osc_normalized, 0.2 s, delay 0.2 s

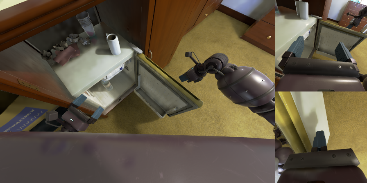R 630 -259 588, 10 36 -93, 64 -73 -22, 0. L 443 208 672, 86 -51 -6, -51 -86 2, 94. Camera 352 1 1069, 36 1 -93, 3 -100 0

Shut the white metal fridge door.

[0.000, 0.000, 0.000, 0.000, 0.000, 0.000, 1.00, -0.004, 0.003, -0.002, 0.000, 0.000, 0.000, -1.00]
